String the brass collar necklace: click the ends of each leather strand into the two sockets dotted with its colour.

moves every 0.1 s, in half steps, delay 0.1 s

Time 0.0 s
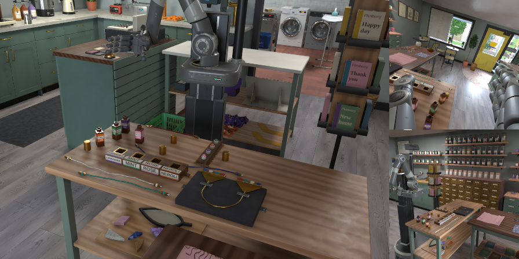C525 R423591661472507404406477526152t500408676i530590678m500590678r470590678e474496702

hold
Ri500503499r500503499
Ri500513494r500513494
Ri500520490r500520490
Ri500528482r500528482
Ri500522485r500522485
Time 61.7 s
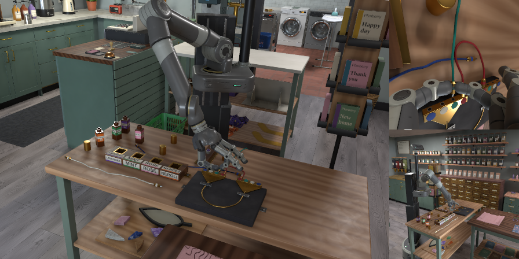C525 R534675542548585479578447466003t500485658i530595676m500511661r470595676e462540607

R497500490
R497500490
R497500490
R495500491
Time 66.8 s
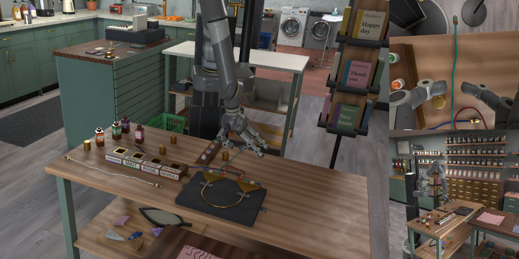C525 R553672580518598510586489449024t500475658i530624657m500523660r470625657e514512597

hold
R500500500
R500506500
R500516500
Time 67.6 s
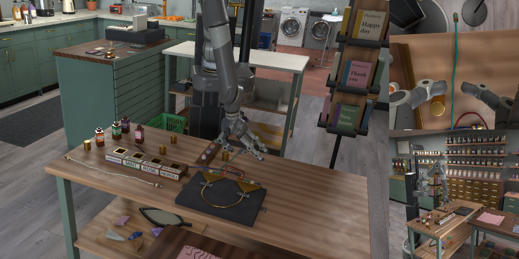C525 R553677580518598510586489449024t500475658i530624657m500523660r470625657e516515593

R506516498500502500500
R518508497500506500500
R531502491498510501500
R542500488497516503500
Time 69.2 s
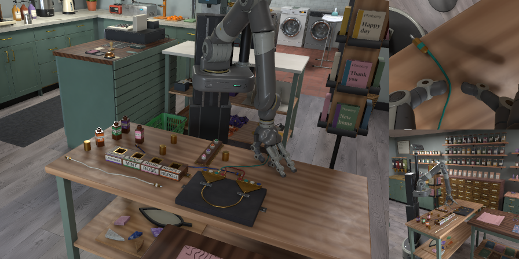C525 R586682567511599496553491416024t500475658i530624657m500523660r470625657e559519594

R539500470495524505500
R541502470497524505500
R537502475497520505500
R528500480497516503500
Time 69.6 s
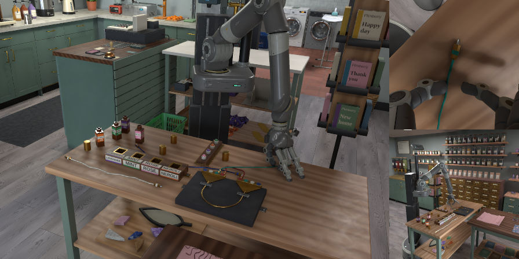C525 R595682561505600492537490408024t500475658i530624657m500523660r470625657e572522599

R516500489
R505500496498502501500
hold
R500500500500500500500
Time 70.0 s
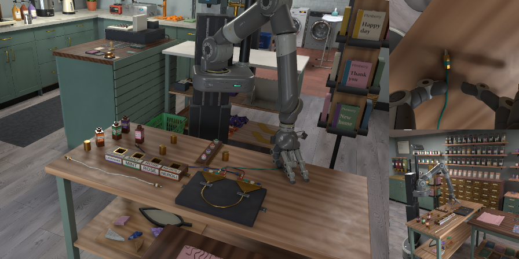C525 R599682558503599490530490405024t500475658i530624657m500523660r470625657e578523601

hold
hold
hold
R506498507
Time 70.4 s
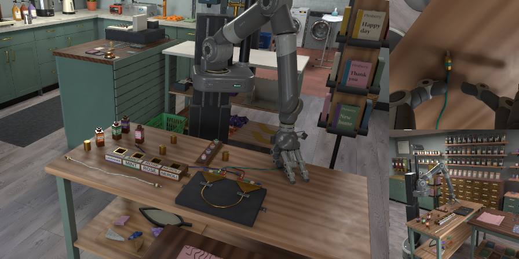C525 R599682558503599490530490405024t500475658i530624657m500523660r470625657e578523601

R510498514t500499500m500499500
R516498520500498500500t500501499i500499501m500495498r500498502
R521498521t500502500i500500499m500498500r500501500
R523500516t500503499i500499501m500495498r500498502
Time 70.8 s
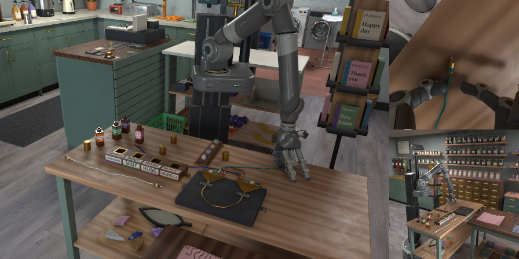C525 R601682560503599490531490405023t500475658i530624657m500522660r470624657e579523603

R524500512t500501501i500501499m500501501r500500499
R521500509
R516500506r500504496
R509500504r500503497
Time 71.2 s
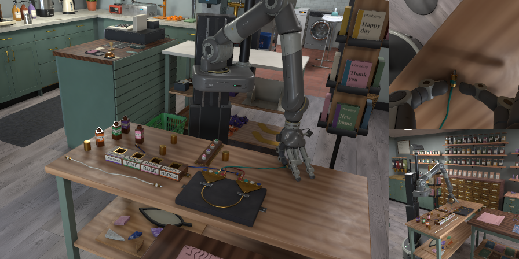C525 R606682563503599490531490406019t500477658i530624657m500520660r470620661e583523606

Rr500503497
Rr500503497
Rr500503497
Rt500505500m500496500r500506495
R499500498498498501500m500495500
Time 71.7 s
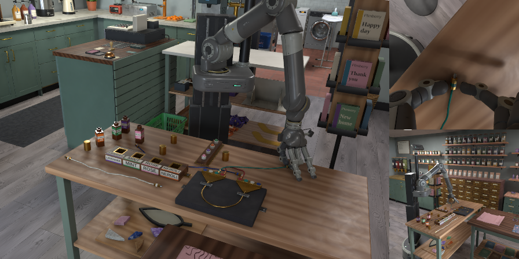C525 R608682564503599490531490406020t500477658i530625657m500520660r470619662e584523606

R498502499t500505500m500495500
Rt500504500m500495500
R500498500t500504500m500495500
R500490500m500495500
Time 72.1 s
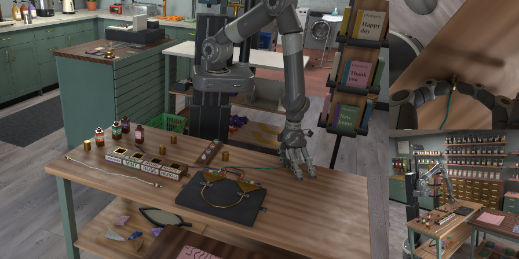C525 R607682563503599490532489406010t500482658i530625657m500515660r470624657e584523606

R500484500t500504499m500495500
R500476500t500505499m500495500
R498472501m500496500
R498468501t500504500
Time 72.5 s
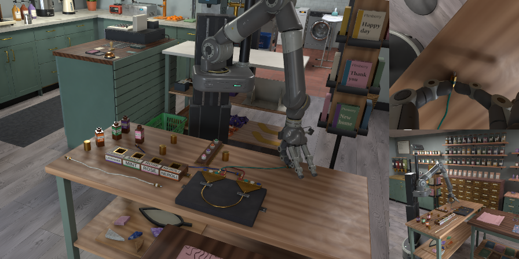C525 R607679563503599489532489406001t500486658i530625657m500509660r470625657e583521608

R498468501t500502499m500499499
R500480500t500506496i500497503m500489494r500498501
Rt500511492i500493506m500480486r500495504
Rt500516489i500493506m500474481r500492506
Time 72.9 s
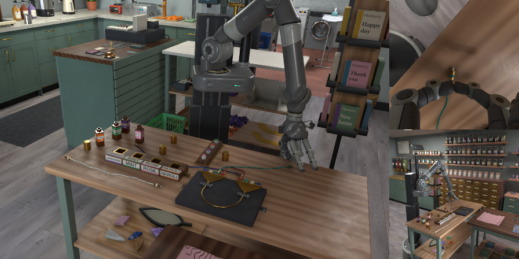C525 R607673563503599489532489406000t500488658i530624657m500508660r470624658e581517611

Rt500512492i500492506m500480486r500492506
Rt500509494i500494505m500484489
R500506500500504500500t500503496i500498501m500491493r500499501
R500512500502508499500t500493499i500505496m500506498r500506496
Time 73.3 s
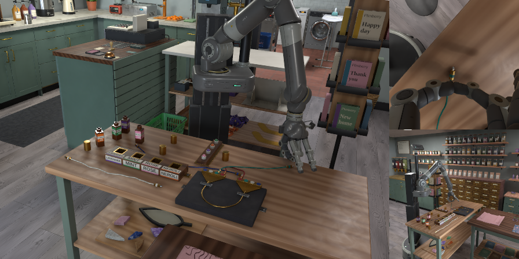C525 R607673563503599490532489406000t500489657i530616664m500506659r470615664e581517611

R500516500502510499500t500486502i500506495m500517501r500509493
R498520501499510498500t500486502i500507494m500518502r500507494
R499520502499510498500t500490502m500513503
R501520502500508500500t500496500i500505496m500505501r500504496
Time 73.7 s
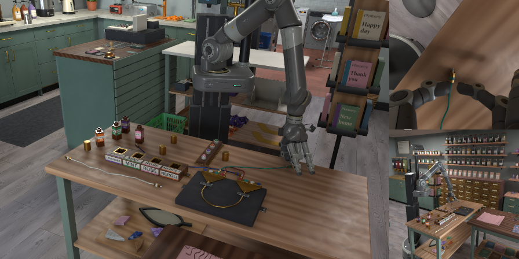C525 R607676563503599490525489404016t500479657i530618663m500518659r470622660e583519609

R500520500i500508493m500501500
R500518500m500499500
R500514500t500501501i500505496
R500512500
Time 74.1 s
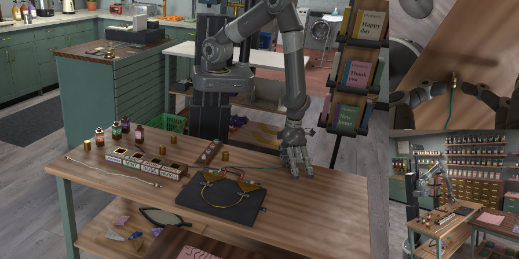C525 R607680564502599490522490403025t500475657i530623658m500523660r470621660e585522608

Rm500499500
Rt500501500
Rt500504500m500496500r500503497
Rt500505500m500495500
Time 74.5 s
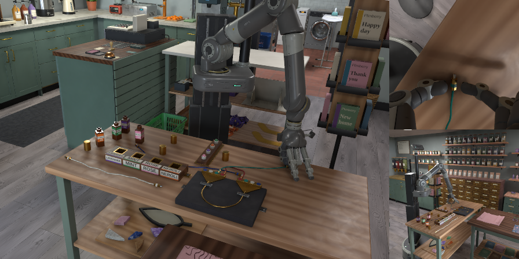C525 R607682564503599490522490403023t500476658i530625657m500522660r470621660e585524607

Rm500495500
Rt500504500m500495500
Rt500503500m500495500
Rt500503500m500495500
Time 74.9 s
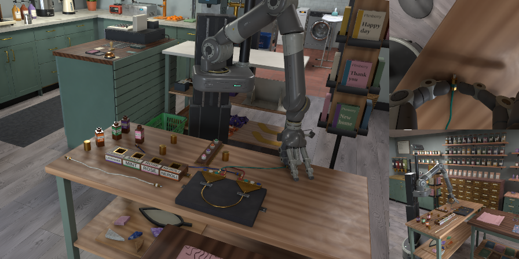C525 R607682564503599490522490403013t500480658i530625657m500517660r470620661e585524607

Rt500504500m500495500
Rt500504500m500495500
Rt500505500m500495500
Rt500502498i500499501m500495497
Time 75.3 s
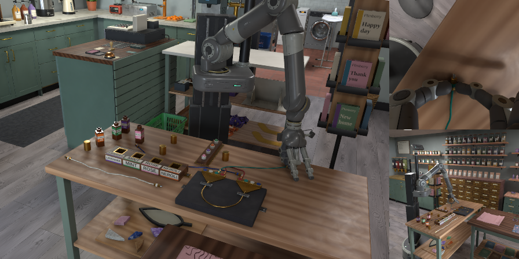C525 R607682564503599490522489403004t500484659i530625657m500511661r470620661e585524607

Rt500508494i500495504m500486490r500501499
Rt500513490i500493506m500477483r500497502
Rt500515489i500493506m500475482r500494505
R498492501t500516490i500492506m500474482r500493505
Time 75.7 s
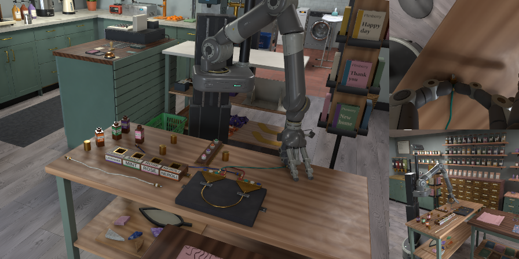C525 R607682564503599490522490403002t500485658i530621660m500510660r470618663e585524607

R498484501i500492506r500495503
R500476500i500492506r500496503
R500470500i500492505r500494504
R500466500i500492505r500493504
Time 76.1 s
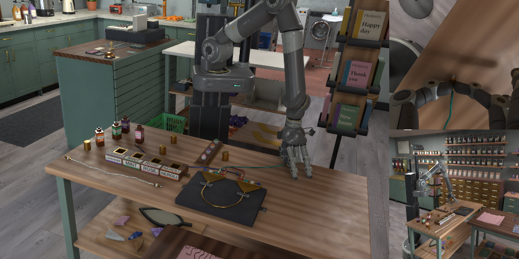C525 R607680564503599490522489403002t500485658i530613666m500510660r470610669e584521609

R498466501i500493504m500474481r500498501
R500480500i500492504r500498501
R500494500r500497502
Ri500494503r500496502
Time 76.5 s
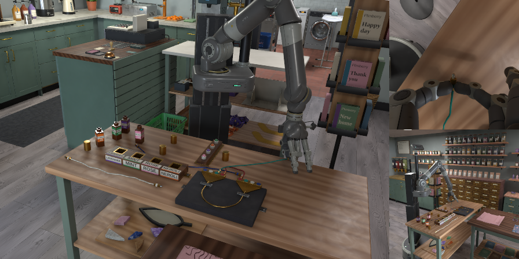C525 R607673563503599490522489403002t500485658i530604672m500510660r470605672e582517612

Ri500494503
hold
Rr500498501
R499498498500504500500r500497501
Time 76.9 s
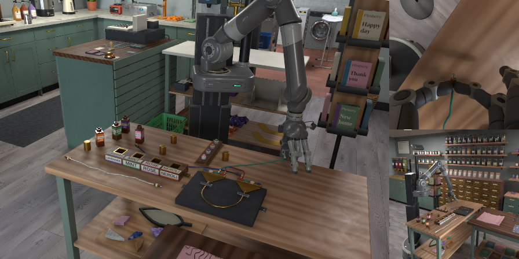C525 R607673564503599490522489403002t500485658i530596676m500510660r470601674e582517612

R497498497498510499500
R493498496494518500500r500497501
R488496495487528499500r500496501
R486496494484538501500
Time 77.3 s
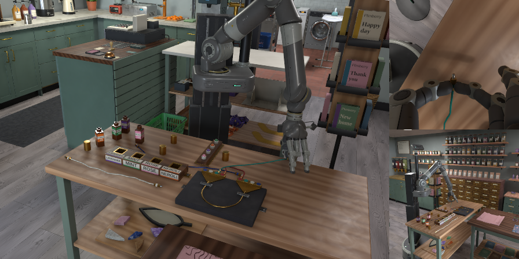C525 R606672563502599488514487402002t500485658i530595676m500510660r470598675e583517613

R483498492482544501500
R483498492482546503500
R483498492483546505500
R483498492481546505500
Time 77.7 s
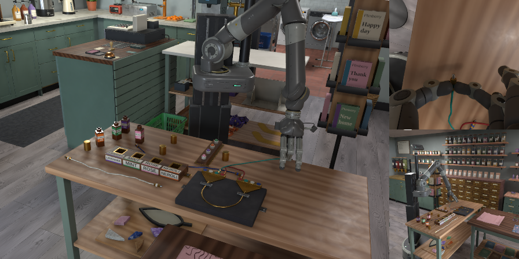C525 R603672561496597476483475405002t500485658i530595677m500510660r470594676e593518624

R483500492481546507500
R485500490482546511500
R487500489483546513500
R487498489485546513500
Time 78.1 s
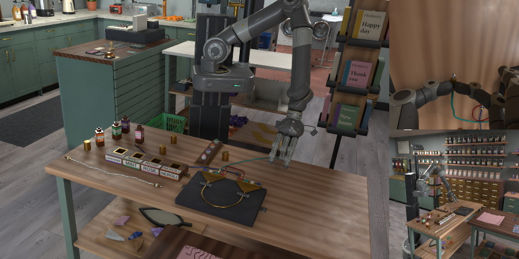C525 R599671559480592467453462420002t500485658i530595677m500510660r470594676e608529641

R485498490487546512500
R484500488489548512500
R484500488493550510500
R481498485496550507500
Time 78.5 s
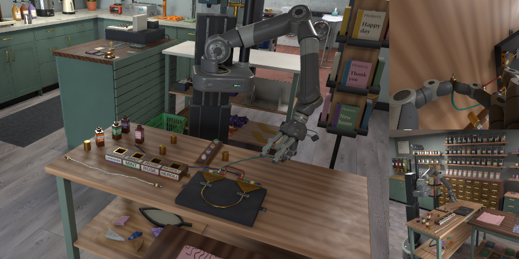C525 R595671556461587469432450446002t500485658i530595677m500510660r470594676e620546652

R473498477499550502500
R462498469500550500500
R449498458500550500500
R436496452500548500500
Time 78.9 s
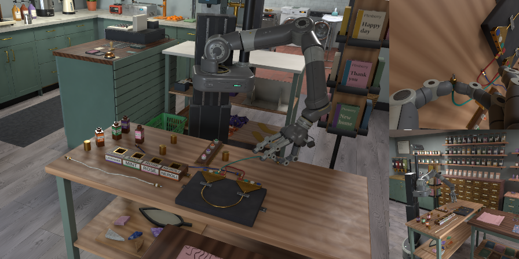C525 R589670552449585485418447476002t500485658i530595677m500510660r470594676e622557644

R431494447502548499500
R428494445502548499500
R430496445500548500500
R434500450500544500500
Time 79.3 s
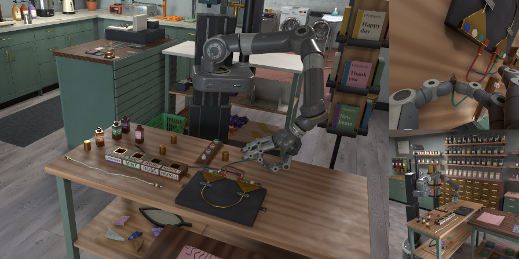C525 R575669541447585505416447508002t500485658i530595677m500510660r470594676e617562624

R445506460500532500500
R456516471500522500500
R470526483
R481528491
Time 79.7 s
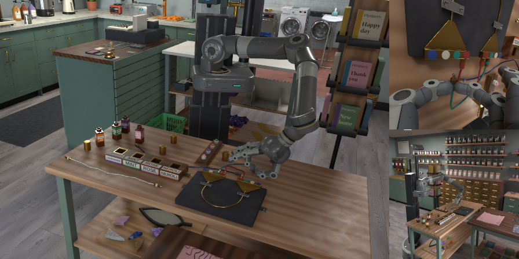C525 R563671532450585519421447529002t500485658i530595677m500510660r470594676e609568607

R488520495
R493510498
R498504499
hold
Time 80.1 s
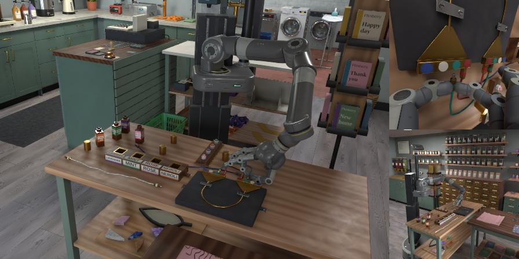C525 R560675531450585519421447530002t500485658i530595677m500510660r470594676e608571604

hold
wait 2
R499500496499502498500
R495500491
R495500489
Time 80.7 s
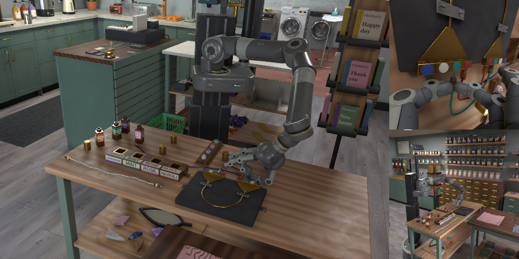C525 R560675530451585519421447531002t500485658i530595677m500510660r470594676e608571604

R495500491
R496500493
R495500491
R495500491
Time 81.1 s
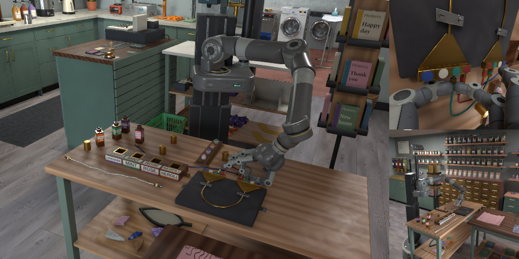C525 R559676528451585519421447531002t500485658i530595677m500510660r470594676e606572602

R497498488
R495498489
R494498487
R494498487
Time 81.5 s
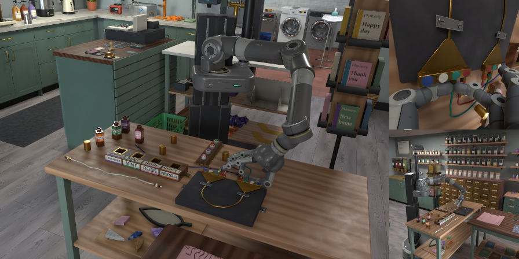C525 R558676526451585520421448531002t500485658i530595677m500510660r470594676e605573600

R494498485
R493498483m500473480
R493498481t500516489m500474481
R499500498500500500500
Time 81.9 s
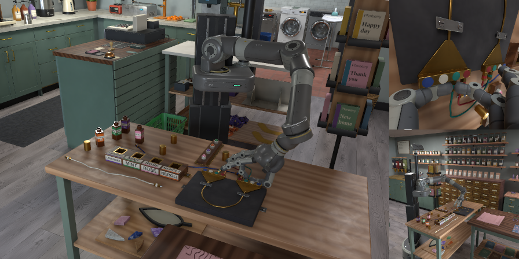C525 R558676526452585520421448531002t500485658i530595677m500510660r470594676e604573599

hold
hold
R498500499500498500500
R497500497
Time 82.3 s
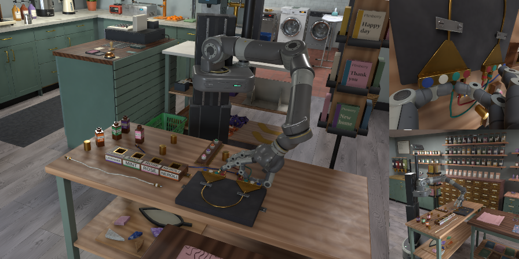C525 R558676526452585520421448532002t500485658i530595677m500510660r470594676e605573600

R499500498
R499498498
R500498500
R501498504
R501498502
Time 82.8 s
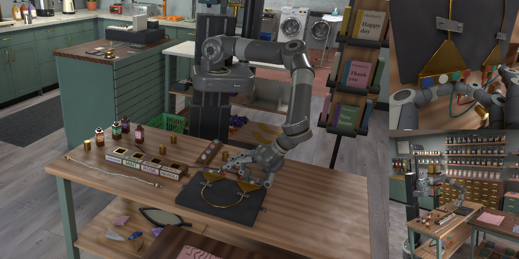C525 R558676526451585519421448531002t500485658i530595677m500510660r470594676e605573600

R500498500
R499498498
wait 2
R498500499
hold
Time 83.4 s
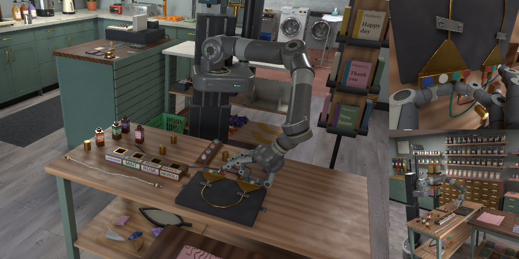C525 R558676526451585520421448531002t500485658i530595677m500510660r470594676e605573600

hold
Rt500510494m500483490
Rt500502499m500497499
Rt500499500m500501500
Rt500497500m500503500
Rt500496500m500504500
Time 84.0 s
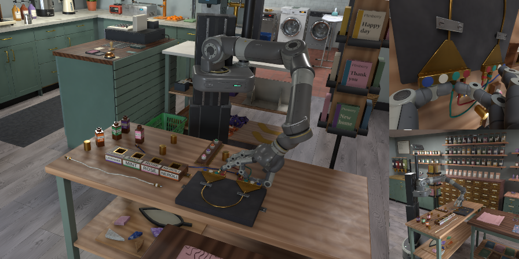C525 R558675526451585519421448531003t500485658i530595677m500511661r470594676e605572600

R498500501t500494500i500505497m500507500r500506498
Rt500494500i500517491r500518491
Ri500523486r500520489
Rt500499500i500519488r500518488
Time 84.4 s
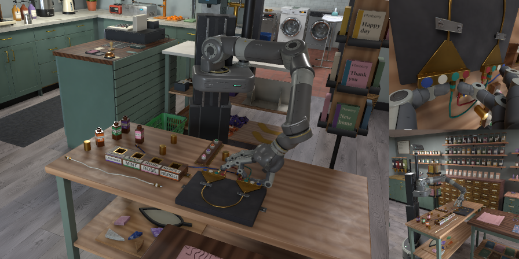C525 R558675526451585519421448531014t500479658i530600674m500517661r470601673e605572600

Rt500501500i500513490r500514490
R502498499t500502500i500509493r500510492
R506492498i500506495r500507494
R510484497t500498500m500503499
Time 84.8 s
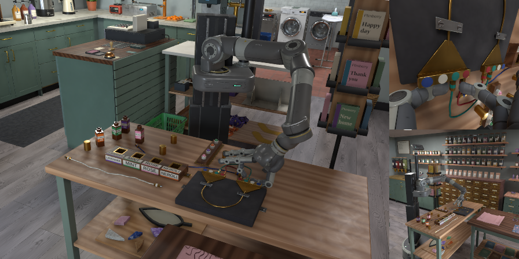C525 R558675526451585519421448531017t500478658i530621660m500518661r470621660e605572600

R507476496498498501500t500497500i500501499
R497468497500496500500
R480456502500490500500i500502498
R457452508500484500500
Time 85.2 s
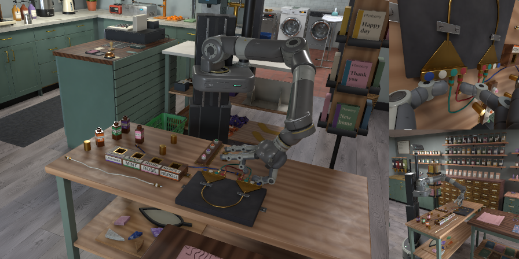C525 R559671525451585518420448530020t500477658i530623659m500521660r470624657e605569601

R432456515501478502500
R410464519501474502500i500503497
R398472523500472500500
R393482524500470500500
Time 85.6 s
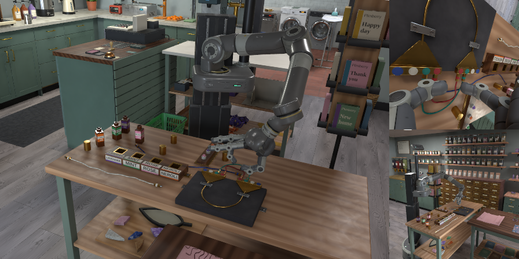C525 R548662527449585512417447519022t500476658i530622659m500521660r470624657e605558605

R389492525501468502500
R386498524501466502500
R382498525499466502500
R380498526498466501500
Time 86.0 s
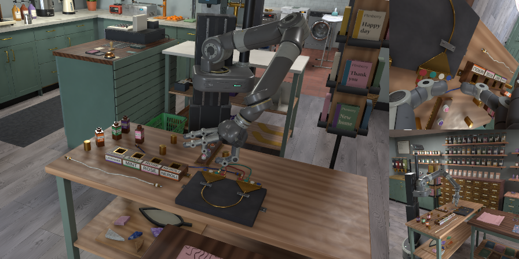C525 R521659533448585498415448496022t500476658i530622659m500521660r470624657e600546604

R382500525499466496500
R388500523500468494500e384424458
R405498519502474491500e384436466
R421498516504478491500e383442475
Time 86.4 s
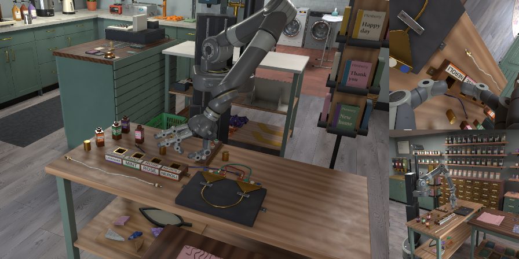C525 R495659538452586485418450474022t500476658i530622659m500521660r470624657e580530597

R427498514504480491500e375446484
R427498514504480491500e371450491
R429498514505480488500e373458499
R431498513505480488500e378468503
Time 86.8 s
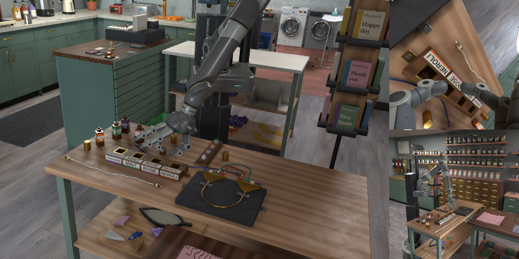C525 R479659541461590481420456459022t500476658i530622659m500521660r470624657e553518592

R427496514504480491500e382474511
R421496516504478493500e386480516
R418498517503478495500e395488517
R413498516501476496500e397494519
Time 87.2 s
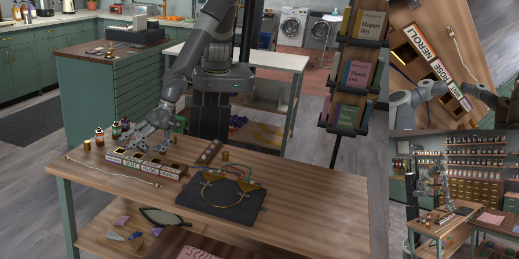C525 R463658544470593479425464445022t500476658i530622659m500521660r470624657e528513594

R407498518501472498500e400500522
R402500522500472500500e403504525
R400500522500472500500
R400500520500470500500
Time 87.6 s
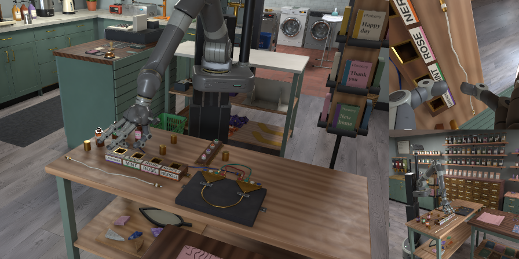C525 R443658548476594475436465431022t500476658i530622659m500521660r470624657e507513598

R394506522500470500500
R388514522499468498500
R386526522505468496500
R386532522511468495500
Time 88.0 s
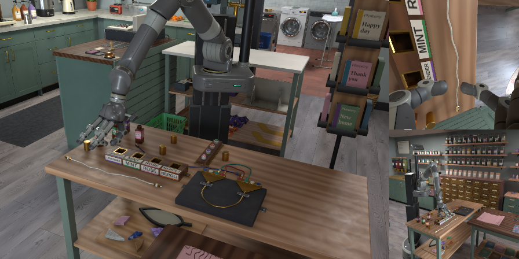C525 R420660552483594471454466418022t500476658i530622659m500521660r470624657e485518604

R389534519515468494500e431584484
R390534521517470495500e435594483
R397532519518472497500e438598488
R404530515516474498500e443600496
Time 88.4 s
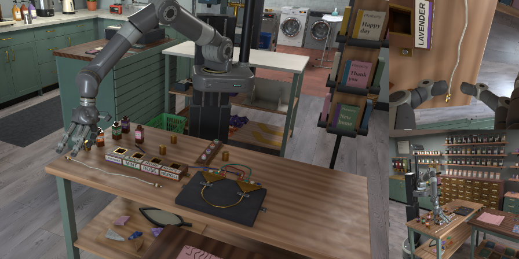C525 R395667557494598479475478406022t500476658i530622659m500521660r470624657e469537601

R424522511512480499500
R448514508508486500500
R474506503504492501500
hold
